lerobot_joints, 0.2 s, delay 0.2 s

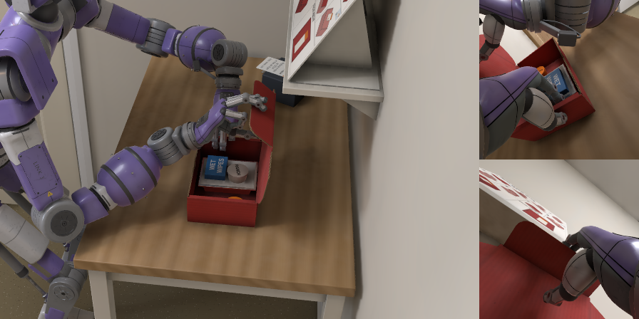R joints 44 15 -40 109 -95 -42 96, 577 -44 1000, 99 1 -10, 10 0 99, 70, tips 15 7 125, 24 97 125, 6 87 125, -10 40 66. L joints 73 35 -44 100 -102 79 140, 483 73 838, 0 0 -100, -8 100 0, 4, tips 15 -39 123, 24 -57 125, 6 -59 124, -10 -40 63. Torso joints 379. Base. Camera 612 -1300 1892, -4 78 -63, 99 9 4
{"right_j1.pos": 43.8, "right_j2.pos": 15.0, "right_j3.pos": -40.3, "right_j4.pos": 109.0, "right_j5.pos": -94.7, "right_j6.pos": -42.0, "right_j7.pos": 96.2, "right_grip.pos": 73, "right_thumb_x.pos": 15.0, "right_thumb_y.pos": 7.0, "right_thumb_z.pos": 124.9, "right_index_x.pos": 23.6, "right_index_y.pos": 96.8, "right_index_z.pos": 124.7, "right_middle_x.pos": 6.1, "right_middle_y.pos": 86.9, "right_middle_z.pos": 125.2, "right_ring_x.pos": -9.8, "right_ring_y.pos": 40.1, "right_ring_z.pos": 65.5, "left_j1.pos": 73.2, "left_j2.pos": 35.0, "left_j3.pos": -43.8, "left_j4.pos": 100.4, "left_j5.pos": -101.6, "left_j6.pos": 79.5, "left_j7.pos": 140.2, "left_grip.pos": 4, "left_thumb_x.pos": 15.0, "left_thumb_y.pos": -38.9, "left_thumb_z.pos": 123.4, "left_index_x.pos": 24.1, "left_index_y.pos": -57.2, "left_index_z.pos": 125.4, "left_middle_x.pos": 6.0, "left_middle_y.pos": -58.7, "left_middle_z.pos": 124.1, "left_ring_x.pos": -10.3, "left_ring_y.pos": -40.1, "left_ring_z.pos": 62.9, "t1.pos": 379.3, "forward.pos": 0.0, "left.pos": 0.0, "turn_left.pos": 0.0}

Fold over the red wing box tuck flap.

{"right_j1.pos": 37.9, "right_j2.pos": 16.3, "right_j3.pos": -41.2, "right_j4.pos": 113.0, "right_j5.pos": -93.8, "right_j6.pos": -42.9, "right_j7.pos": 93.8, "right_grip.pos": 73, "right_thumb_x.pos": 15.3, "right_thumb_y.pos": 4.2, "right_thumb_z.pos": 123.9, "right_index_x.pos": 23.4, "right_index_y.pos": 88.3, "right_index_z.pos": 125.0, "right_middle_x.pos": 6.0, "right_middle_y.pos": 89.8, "right_middle_z.pos": 125.1, "right_ring_x.pos": -9.8, "right_ring_y.pos": 40.1, "right_ring_z.pos": 65.8, "left_j1.pos": 73.2, "left_j2.pos": 35.0, "left_j3.pos": -43.8, "left_j4.pos": 100.3, "left_j5.pos": -101.6, "left_j6.pos": 79.5, "left_j7.pos": 140.1, "left_grip.pos": 0, "left_thumb_x.pos": 18.1, "left_thumb_y.pos": -63.2, "left_thumb_z.pos": 112.3, "left_index_x.pos": 20.9, "left_index_y.pos": -42.4, "left_index_z.pos": 119.7, "left_middle_x.pos": 5.2, "left_middle_y.pos": -48.0, "left_middle_z.pos": 119.0, "left_ring_x.pos": -10.3, "left_ring_y.pos": -40.7, "left_ring_z.pos": 59.4, "t1.pos": 379.3, "forward.pos": 0.0, "left.pos": 0.1, "turn_left.pos": 0.0}
